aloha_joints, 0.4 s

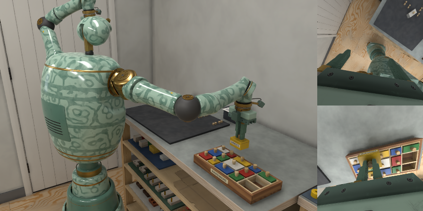R joints 127 101 -114 88 123 -118 49, 316 -642 142, -1 -1 -100, -36 -93 1, 14. L joints 168 51 -105 109 -94 143 -173, 286 239 485, 10 0 -100, 0 -100 0, 110. Torso joints 334. Base. Camera -744 -1066 680, 73 59 -34, 63 -78 -1
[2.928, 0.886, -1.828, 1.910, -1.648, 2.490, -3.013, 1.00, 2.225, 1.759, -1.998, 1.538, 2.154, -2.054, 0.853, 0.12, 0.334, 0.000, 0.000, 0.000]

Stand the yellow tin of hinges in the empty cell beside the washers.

[2.932, 0.884, -1.829, 1.906, -1.650, 2.494, -3.018, 1.00, 2.260, 1.855, -1.902, 1.264, 2.083, -2.145, 0.515, 0.00, 0.333, 0.000, 0.000, 0.000]
